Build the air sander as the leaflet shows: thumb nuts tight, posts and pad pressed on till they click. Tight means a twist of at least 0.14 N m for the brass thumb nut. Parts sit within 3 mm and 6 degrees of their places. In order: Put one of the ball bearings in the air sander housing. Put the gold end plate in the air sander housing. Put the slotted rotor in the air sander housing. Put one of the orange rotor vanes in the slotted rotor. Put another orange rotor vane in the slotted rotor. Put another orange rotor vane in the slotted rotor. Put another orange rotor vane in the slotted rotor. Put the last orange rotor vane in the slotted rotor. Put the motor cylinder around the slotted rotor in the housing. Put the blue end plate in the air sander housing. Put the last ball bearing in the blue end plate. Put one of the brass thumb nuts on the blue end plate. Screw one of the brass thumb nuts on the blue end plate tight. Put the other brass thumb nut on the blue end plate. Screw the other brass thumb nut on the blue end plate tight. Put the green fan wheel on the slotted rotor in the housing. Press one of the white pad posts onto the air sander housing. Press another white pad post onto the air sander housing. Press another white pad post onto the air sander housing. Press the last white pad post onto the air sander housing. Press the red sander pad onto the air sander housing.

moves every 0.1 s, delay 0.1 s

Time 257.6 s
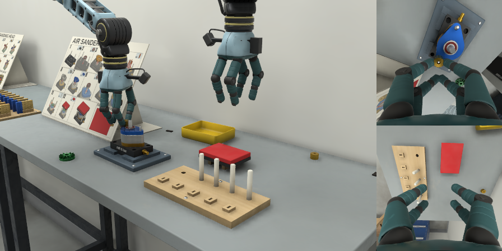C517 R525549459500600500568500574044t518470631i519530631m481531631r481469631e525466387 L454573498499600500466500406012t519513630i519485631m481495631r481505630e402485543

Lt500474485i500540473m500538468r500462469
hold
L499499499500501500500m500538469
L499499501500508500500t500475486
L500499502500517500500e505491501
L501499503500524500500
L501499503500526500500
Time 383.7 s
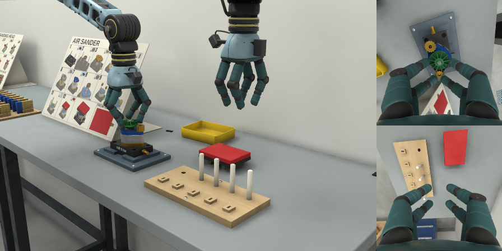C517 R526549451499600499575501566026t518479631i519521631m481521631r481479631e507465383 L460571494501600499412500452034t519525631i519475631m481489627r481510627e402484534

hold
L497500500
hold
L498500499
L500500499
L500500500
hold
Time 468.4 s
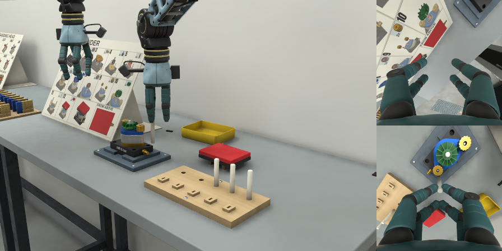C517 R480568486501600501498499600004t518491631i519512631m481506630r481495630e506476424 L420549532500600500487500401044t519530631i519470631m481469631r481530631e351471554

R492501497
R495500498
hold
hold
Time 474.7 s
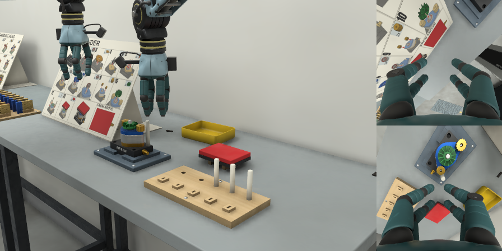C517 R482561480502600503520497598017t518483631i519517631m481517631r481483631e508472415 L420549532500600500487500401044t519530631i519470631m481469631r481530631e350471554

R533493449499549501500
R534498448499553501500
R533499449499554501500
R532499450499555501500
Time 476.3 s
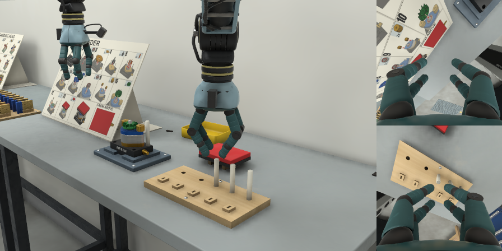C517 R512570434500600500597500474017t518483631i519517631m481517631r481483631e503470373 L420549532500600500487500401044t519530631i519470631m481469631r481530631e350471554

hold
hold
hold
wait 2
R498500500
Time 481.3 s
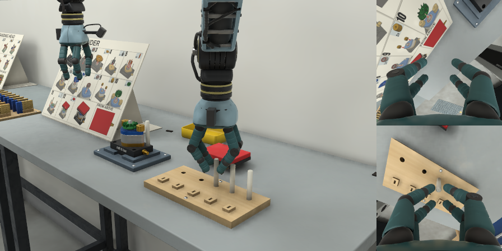C517 R512578435500600500597500474014t518485631i519515631m481515631r481485631e504473377 L420549532500600500487500401044t519530631i519470631m481469631r481530631e350471554

R498499497
hold
hold
hold
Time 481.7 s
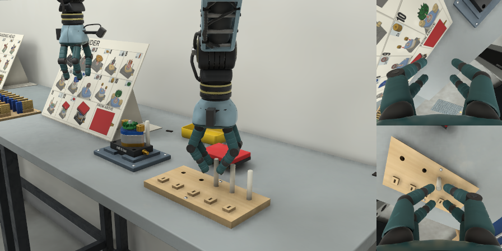C517 R512578434500600500597500474015t518484631i519515631m481515631r481485631e504473376 L420549532500600500487500401044t519530631i519470631m481469631r481530631e350471554

Rt500506500i500495500m500496501r500504501
hold
Rt500506500i500495500m500495500r500504500
Rt500506500i500495500m500494500r500506500
Rt500501500i500499500m500494500r500506500
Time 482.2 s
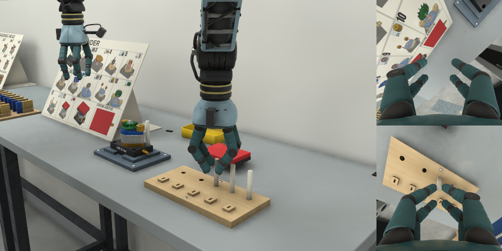C517 R512578434500600500597500474007t518489632i519512632m481511631r481488631e504473376 L420549532500600500487500401044t519530631i519470631m481469631r481530631e350471554

Rt500500499m500495500
Rt500505498i500495498m500498499r500502499
Rt500509497i500489496m500493496r500507496
Rt500512495i500484493m500488493r500512493
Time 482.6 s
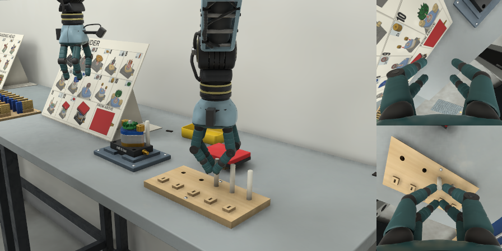C517 R512578434500600500597500474006t518490632i519512632m481507631r481492631e504473376 L420549532500600500487500401044t519530631i519470631m481469631r481530631e350471554

Rt500512495i500482492m500487493r500513493
hold
Ri500482492
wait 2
R499493500
R499484500
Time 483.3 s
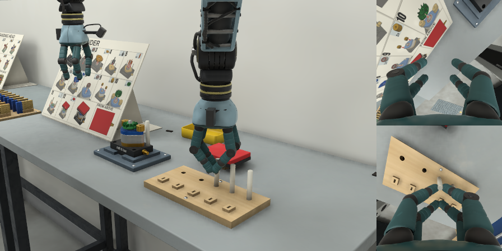C517 R512578434500600500597500474003t518492631i519512632m481505630r481494630e504473376 L420549532500600500487500401044t519530631i519470631m481469631r481530631e350471554

R498471500
R496460501
R492450506
R485445511
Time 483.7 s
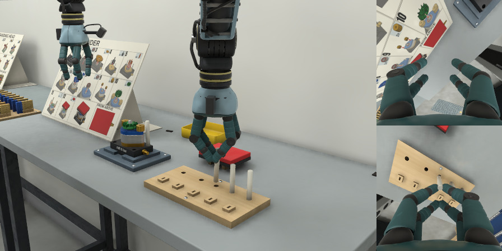C517 R511569435500600501597500474003t518492631i519512632m481505630r481494630e502469371 L420549532500600500487500401044t519530631i519470631m481469631r481530631e350471554

R476450519
R467460526
R458473535499500501500
R451483540e518501540
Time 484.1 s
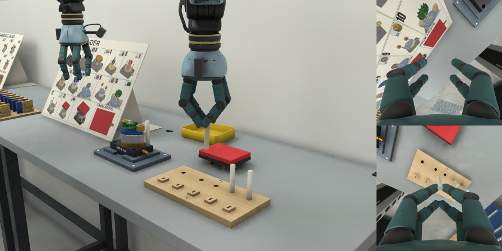C517 R504553441500600501597500474003t518492631i519512632m481505630r481494630e503467372 L420549532500600500487500401044t519530631i519470631m481469631r481530631e351471554

R447489543
R445492544
R445492544500501500500
R444493544
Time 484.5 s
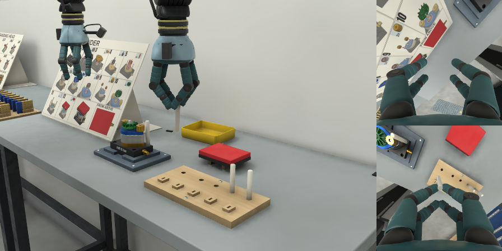C517 R487550455500600500597500474003t518492631i519512632m481505630r481494630e508469389 L420549532500600500487500401044t519530631i519470631m481469631r481530631e351471554

R446496542
R450501539e500511562
R458509532e496511554
R468518525
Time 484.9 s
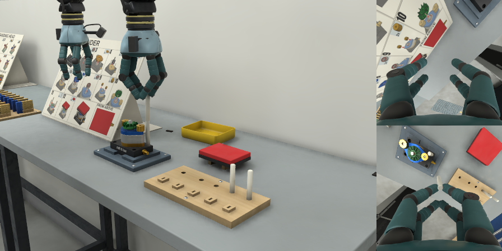C517 R470549469500600499596499473003t518492631i519512632m481505630r481494630e509473409 L420549532500600500487500401044t519530631i519470631m481469631r481530631e350471554

R480529514
R490537506t500510496
R496538501
R499535499
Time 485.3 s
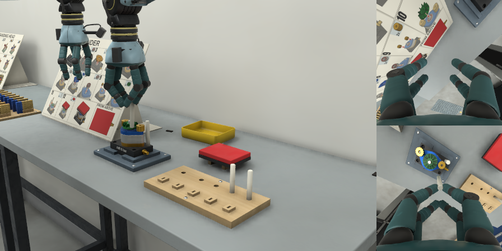C517 R464558474500600499596500473003t518492631i519512632m481505630r481494630e507478417 L420549532500600500487500401044t519530631i519470631m481469631r481530631e350471554

R500527498
R501518498
R500510498
hold
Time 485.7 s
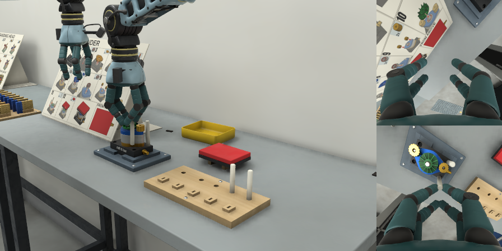C517 R464567474500600499596500473003t518492631i519512632m481505630r481494630e506482418 L420549532500600500487500401044t519530631i519470631m481469631r481530631e350471554

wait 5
R500500499
hold
hold
hold
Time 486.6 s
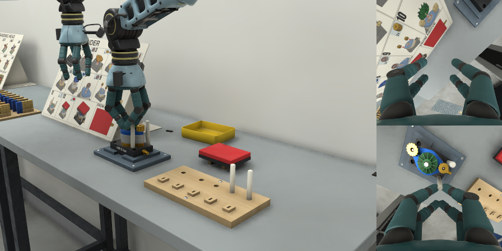C517 R464568474500600500596500473003t518492631i519512632m481505630r481494630e506482418 L420549532500600500487500401044t519530631i519470631m481469631r481530631e350471554

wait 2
R499501498501500498500
R499503497501500496500
R499503496501500496500
R499501497501500497500
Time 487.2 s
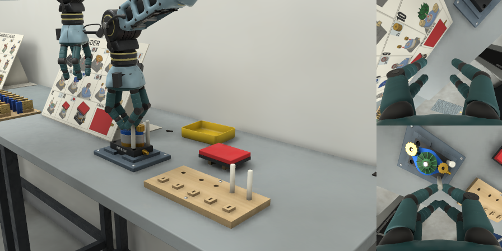C517 R464568474503600501596498473003t518492631i519512632m481505630r481494630e505483418 L420549532500600500487500401044t519530631i519470631m481469631r481530631e350471554

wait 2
R500500499i500481491
hold
R500501499
R500503499
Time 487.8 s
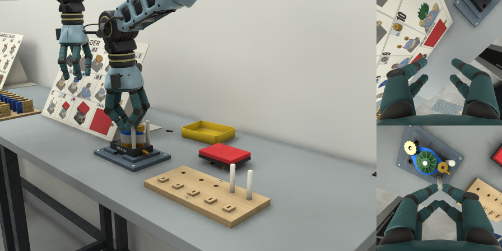C517 R464568473504600501596496473003t518492632i519511632m481505630r481494630e505483418 L420549532500600500487500401044t519530631i519470631m481469631r481530631e350471554

R500505499
R500506499
R499505499
R499505499
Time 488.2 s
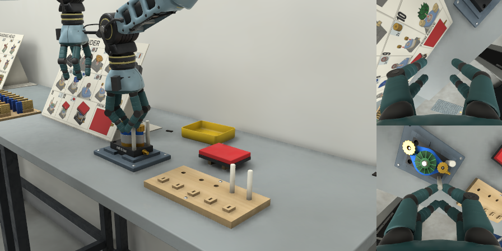C517 R464570474504600501596496473003t518492632i519511632m481505630r481494630e505484418 L420549532500600500487500401044t519530631i519470631m481469631r481530631e350471554

R499504499
hold
hold
hold
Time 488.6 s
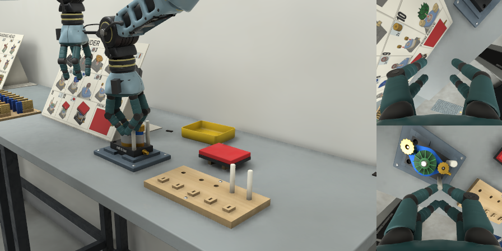C517 R464571474504600501596496473003t518492632i519511632m481505630r481494630e505484419 L420549532500600500487500401044t519530631i519470631m481469631r481530631e350471554

Rt500517492i500471484m500478487r500522487
R500501499t500526484i500460470m500467474r500533474
Rt500528482i500458466m500464470r500536470
R500502499t501528481r500536470
R500503499t501528482i500458466
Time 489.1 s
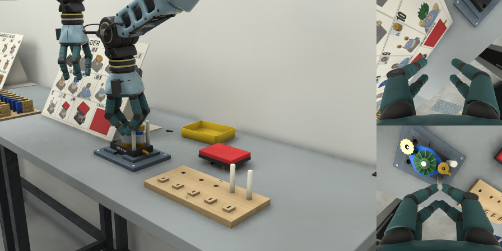C517 R464571474504600501596496473001t518493631i519510631m481504630r481495630e505484419 L420549532500600500487500401044t519530631i519470631m481469631r481530631e350471554

R500504499
R499504499i500464471
R499505499t500520488i500470479m500470478r500530478
R500505500t500515492i500477486m500477485r500523486
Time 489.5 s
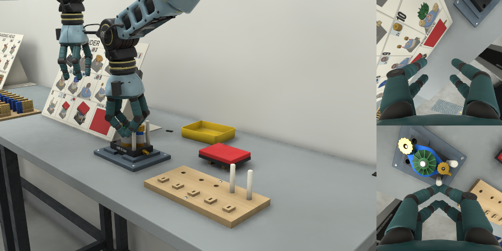C517 R464573473504600501596496473000t519497629i519506630m481504630r481495630e504485419 L420549532500600500487500401044t519530631i519470631m481469631r481530631e350471554

R500505500t500510495i500483490m500483490r500517490
hold
Ri500482490
Rt500513493i500478487m500478487r500522487
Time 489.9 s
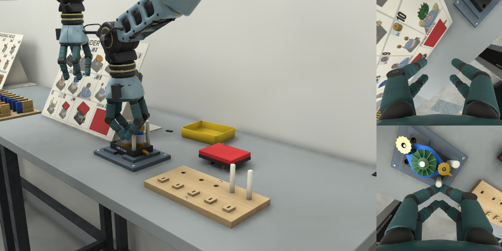C517 R464574474504600501596496473000t518497629i519506630m481505630r481495630e504486419 L420549532500600500487500401044t519530631i519470631m481469631r481530631e350471554

Rt500516491i500474484m500475484r500526484
Rt500519489i500470480m500471480r500529480
Rt500521487i500467476m500468476r500532476
Rt500518488i500470479m500471479r500529479
Rt500507496i500484491m500485491r500515491
Rt500493500i500502499m500504499r500497499
Rt500488502i500509501m500511501r500490501
hold
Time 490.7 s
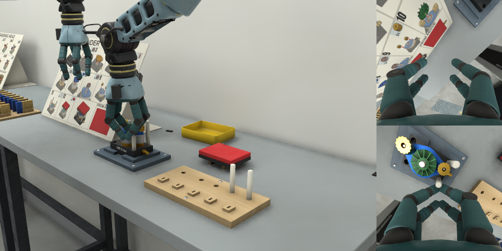C517 R464574474504600501596496473001t518491629i519508629m481508629r481492629e504486419 L420549532500600500487500401044t519530631i519470631m481469631r481530631e350471554

hold
hold
hold
R499494498
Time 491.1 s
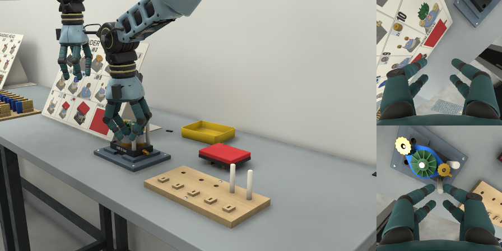C517 R464574474504600501596496473014t518485631i519515631m481515631r481485631e504486419 L420549532500600500487500401044t519530631i519470631m481469631r481530631e350471554

R499484498
R500478499
R500479499
R500486499
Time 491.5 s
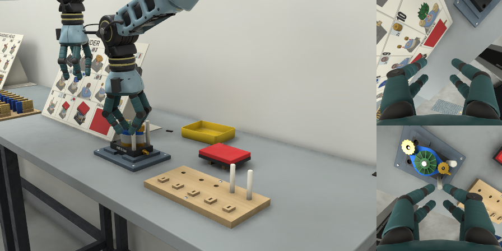C517 R464569474504600501596497473014t518485631i519515631m481515631r481485631e505483418 L420549532500600500487500401044t519530631i519470631m481469631r481530631e350471554

hold
R499497499
hold
Rt500505500i500496500m500496500r500504500
hold
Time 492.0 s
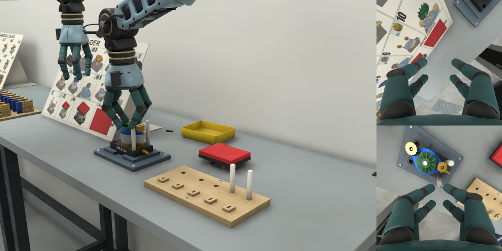C517 R464567474504600501596496473014t518485631i519515631m481515631r481485631e506482418 L420549532500600500487500401044t519530631i519470631m481469631r481530631e350471554

Rt500505500i500496500m500496500
Rt500505500i500496500m500496500r500504500
Rt500505500i500496500m500496500r500504500
Rt500505500i500496500m500496500
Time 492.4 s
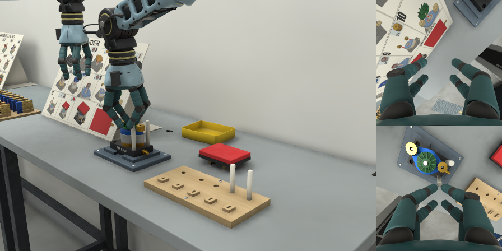C517 R464567474504600501596496473003t518491631i519510631m481511631r481490631e506482418 L420549532500600500487500401044t519530631i519470631m481469631r481530631e350471554

Rt500504500i500496500m500496500r500504500
Ri500496500m500496500r500504500
Rt500501500i500498500m500498500r500502500
R500502499t500505498i500494497m500495498r500504498
R500504499i500494497r500505498
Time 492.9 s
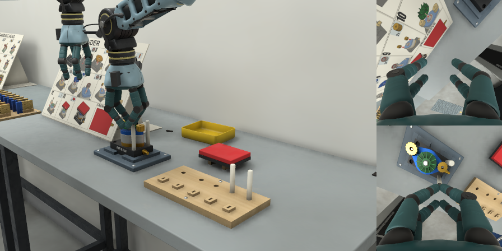C517 R464567474504600501596496473000t518494632i519508632m481507631r481493631e506482418 L420549532500600500487500401044t519530631i519470631m481469631r481530631e350471554

R499505499
R499505499
R500505499t500514493i500479489m500481490r500519490
R500506499t500523485i500466476m500467477r500532477
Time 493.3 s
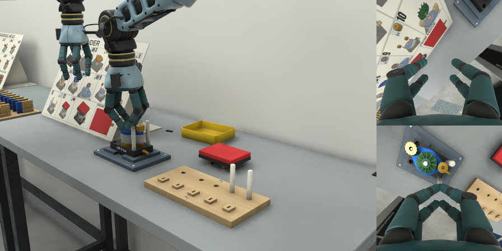C517 R464568474504600501596497473000t518496631i519508631m481506631r481494631e505483418 L420549532500600500487500401044t519530631i519470631m481469631r481530631e350471554

R501507499t500528480i500460467m500462468r500538468
R500508498i500460468
Rr500537469
hold
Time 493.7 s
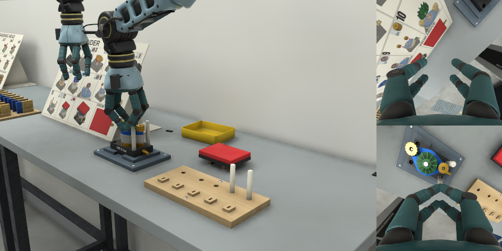C517 R464569474504600502596496473000t518497630i519507630m481505630r481495630e505483418 L420549532500600500487500401044t519530631i519470631m481469631r481530631e351471554

hold
R502502498497500501500
R502498498
R502495498
